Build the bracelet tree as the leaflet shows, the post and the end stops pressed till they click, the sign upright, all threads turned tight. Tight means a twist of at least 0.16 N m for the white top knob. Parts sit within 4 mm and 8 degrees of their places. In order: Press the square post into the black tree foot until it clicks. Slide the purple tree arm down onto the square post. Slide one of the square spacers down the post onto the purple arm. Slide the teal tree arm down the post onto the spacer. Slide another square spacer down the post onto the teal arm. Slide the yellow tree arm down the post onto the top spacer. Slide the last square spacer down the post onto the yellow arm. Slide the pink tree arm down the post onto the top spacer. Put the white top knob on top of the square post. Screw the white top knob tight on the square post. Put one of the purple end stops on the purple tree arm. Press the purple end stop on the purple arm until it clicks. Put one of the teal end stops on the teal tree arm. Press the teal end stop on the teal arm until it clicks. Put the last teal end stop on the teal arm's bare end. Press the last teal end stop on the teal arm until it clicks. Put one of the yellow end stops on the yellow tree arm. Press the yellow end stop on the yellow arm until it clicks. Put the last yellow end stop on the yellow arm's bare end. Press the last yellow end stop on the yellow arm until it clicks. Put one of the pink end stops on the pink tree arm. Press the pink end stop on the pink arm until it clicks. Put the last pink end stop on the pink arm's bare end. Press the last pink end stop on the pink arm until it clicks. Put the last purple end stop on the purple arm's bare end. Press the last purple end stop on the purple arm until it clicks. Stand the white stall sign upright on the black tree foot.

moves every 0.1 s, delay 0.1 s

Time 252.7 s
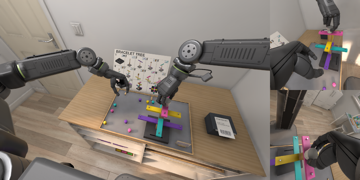C547 R533586319515598508414518453026t512520604i520558605m505558605r492533549l482533544e594520278 L486588332522587455409501458018t513481605i513439606m505464562r492466556l482467550e394547300

R501500499500529500500t504524493i498490498m499489496e511499491
R501500499500529500500t504521494i498492498m500490497r500501499l500501499
R500500499501529500500t504524492i498490497m500489496
R500500500501529500500t505526491i499488497m500488495
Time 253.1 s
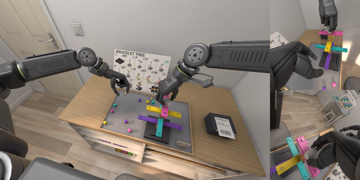C547 R533586319517598502403518483026t512520604i520558605m505558605r492535548l482534543e598518275 L486588332522587455409501458018t513481605i513439606m505464562r492466556l482467550e394548300

R500500500500528500500t505529489i499487496m499486494r500501499l500501499e500484490
R501500499500528500500
R501500499500528500500e499486491
R501500499500529500500m500487495
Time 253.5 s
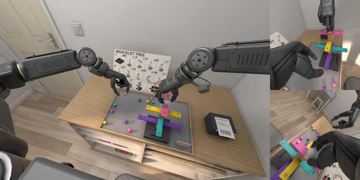C547 R533586319517598497403518516025t512520604i521558605m504557604r492536547l482535542e599513271 L486588332522587455409501458018t513481605i513439606m505464562r492466556l482467550e394547300

R501500499500529500500e497486493
R501500499500529500500e496487494
R501500499501529500500e497489495
R501500499500529500500e497492496
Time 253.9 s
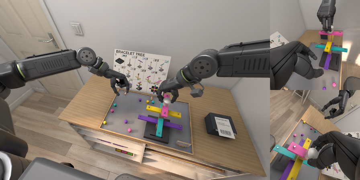C547 R533586319515598491413517546025t511520604i521558605m505557604r492536547l482535542e598509269 L486588332522587455409501458018t513481605i513439606m505464562r492466556l482467550e394547300

R500499499500526500500e497494498
R500500500500520500500t508529489i497487496m500486495
R501500499500493500500e501503502
hold
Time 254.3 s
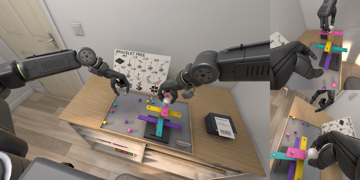C547 R533586319512598488429517568025t510520604i521557605m505558604r492536547l482535542e597506267 L486588332522587455409501458018t513481605i513439606m505464562r492466556l482467550e394547300

Rt509529489
hold
hold
R500500498500505500500t506530488i497486496e500501501
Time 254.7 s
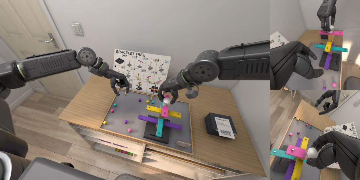C547 R533586319514598489420517558025t513520604i520558605m505557604r492536547l482535542e598507267 L486588332522587455409501458018t513481605i513439606m505464562r492466556l482467550e394547300

R501500498500509500500t506531487i497485495m499486494e501501500
R501500498500512500500e502502500
R501500498500513500500e502503500
R501500499500510500500
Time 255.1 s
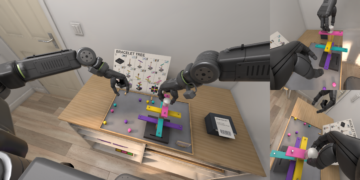C547 R533586319512599488427517566025t513520604i519558605m504557604r492536547l482535542e599507267 L486588332522587455409501458018t513481605i513439606m505464562r492466556l482467550e394547300

hold
hold
hold
hold
R501500498500505499500e501502501
